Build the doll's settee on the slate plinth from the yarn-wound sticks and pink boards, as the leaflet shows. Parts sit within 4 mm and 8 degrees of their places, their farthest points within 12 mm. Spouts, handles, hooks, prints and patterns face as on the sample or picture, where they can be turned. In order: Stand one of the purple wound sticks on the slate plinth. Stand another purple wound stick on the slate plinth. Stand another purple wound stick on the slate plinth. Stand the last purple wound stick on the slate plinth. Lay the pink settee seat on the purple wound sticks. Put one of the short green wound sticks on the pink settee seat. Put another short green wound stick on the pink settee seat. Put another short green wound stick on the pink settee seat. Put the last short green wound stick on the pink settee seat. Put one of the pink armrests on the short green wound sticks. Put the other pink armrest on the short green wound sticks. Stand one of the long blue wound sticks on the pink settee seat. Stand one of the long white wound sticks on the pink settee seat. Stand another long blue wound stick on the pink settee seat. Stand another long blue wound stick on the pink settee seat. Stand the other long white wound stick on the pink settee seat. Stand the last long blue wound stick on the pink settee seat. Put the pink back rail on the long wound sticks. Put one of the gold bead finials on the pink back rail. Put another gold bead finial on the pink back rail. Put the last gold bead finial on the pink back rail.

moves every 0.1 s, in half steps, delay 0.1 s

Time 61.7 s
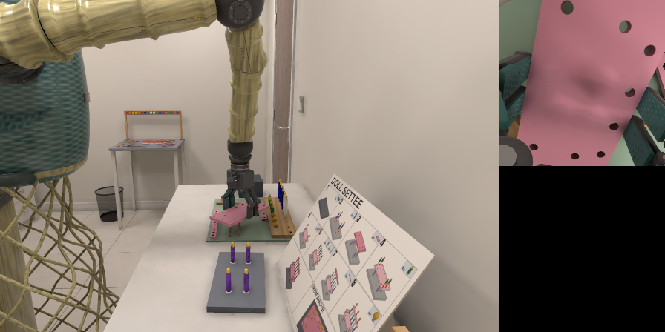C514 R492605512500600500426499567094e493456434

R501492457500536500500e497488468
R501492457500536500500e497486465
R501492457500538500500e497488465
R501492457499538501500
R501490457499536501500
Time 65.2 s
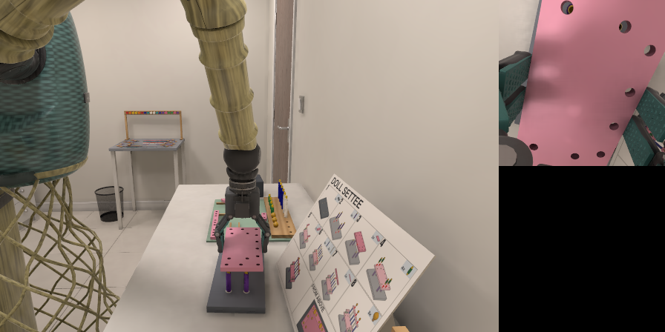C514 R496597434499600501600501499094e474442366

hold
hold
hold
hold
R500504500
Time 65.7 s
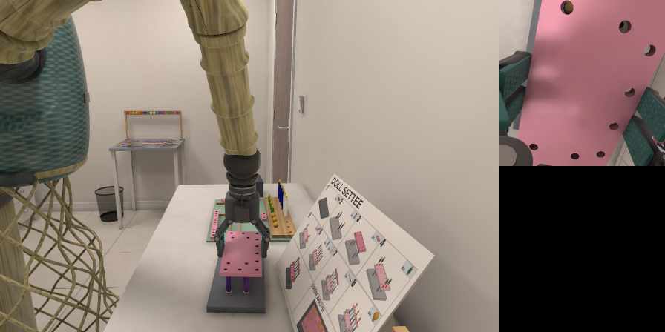C514 R496600434500600501600500497094e475444367

R500506500
R499506501
R499504501
R499504501e500508494
R500504500
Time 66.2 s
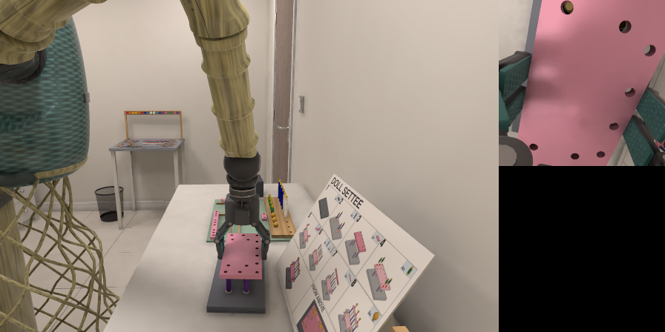C514 R496601434500600500600500497094e476444368

R500508500500502500500
R500510500
hold
hold
R499492499
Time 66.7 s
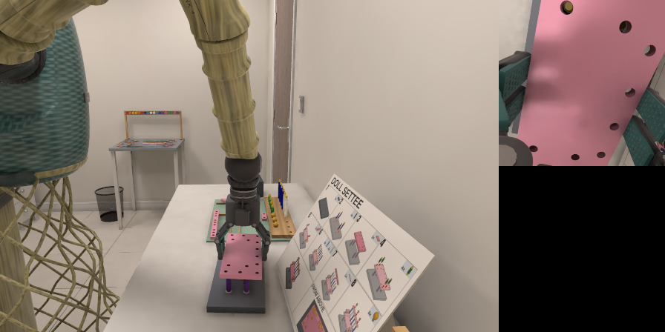C514 R497602434499600500600501497094e476446367

R499476499500500497500
R500460500
R499452501
R499450501e478470483
R499452501499500499500e478472483
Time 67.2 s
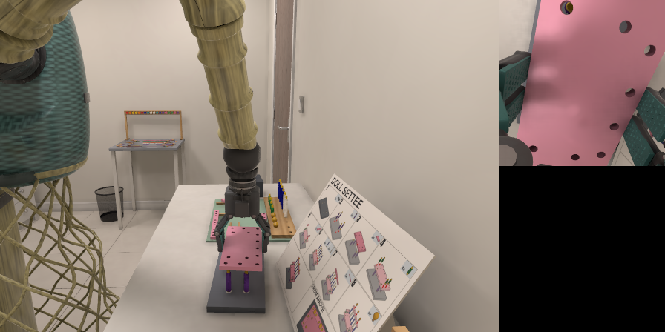C514 R497595434500600501600500497094e473440365

R501452501e478472483
R501454501
R499460501500500500500
R499468501
R499480501
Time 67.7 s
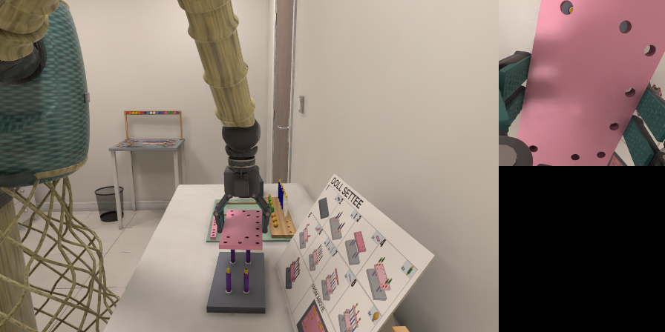C514 R496582434501600500600499497094e467433361

R499494501500500500500
hold
hold
R499510501
R499524501
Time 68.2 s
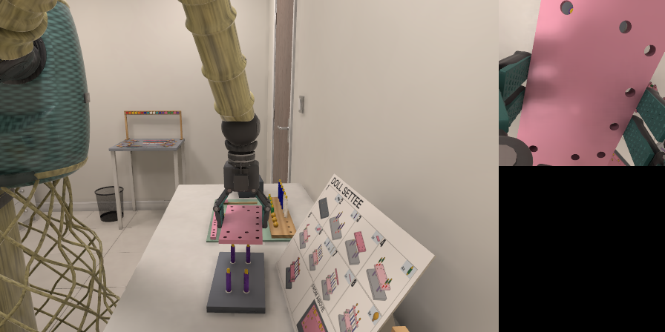C514 R497580434501600500600499497094e466432360

R500544503e522528512
R501560501e528538517
R500564500e526550510
R499558504501500499500e510582468
R499544504e496588448
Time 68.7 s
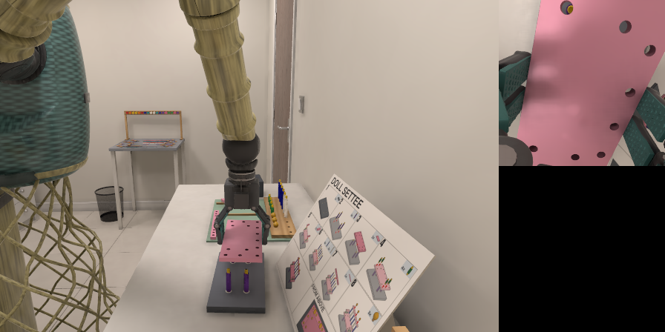C514 R497593434501600500600499497094e472440364

R499530499e491568457
R499514499500500497500e492536474
hold
hold
hold
